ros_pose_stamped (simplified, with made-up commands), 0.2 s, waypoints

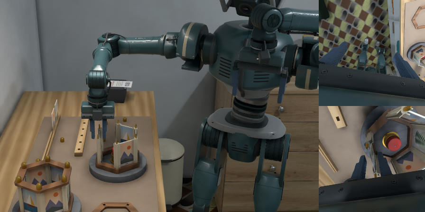R 381 -435 143, 1 0 -100, -42 91 -1, 28. L 486 113 439, 0 0 -100, 0 -100 0, 110. Base. Camera 1663 298 934, -84 -33 -42, -38 93 2
right_pose: {position: {x: 0.3809, y: -0.4352, z: 0.1425}, orientation: {x: -0.218, y: 0.976, z: -0.003, w: 0.002}}
right_gripper: {position: 0.0277}
left_pose: {position: {x: 0.4865, y: 0.1128, z: 0.4391}, orientation: {x: 1.000, y: 0.000, z: 0.001, w: 0.000}}
left_gripper: {position: 0.1100}
base: {forward: 0.0000, left: 0.0000, turn_left: 0.000}

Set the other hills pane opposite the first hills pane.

right_pose: {position: {x: 0.3784, y: -0.4421, z: 0.1702}, orientation: {x: -0.218, y: 0.976, z: -0.003, w: 0.002}}
left_pose: {position: {x: 0.4864, y: 0.1130, z: 0.4392}, orientation: {x: 1.000, y: 0.000, z: 0.001, w: 0.000}}
base: {forward: 0.0001, left: 0.0001, turn_left: 0.000}
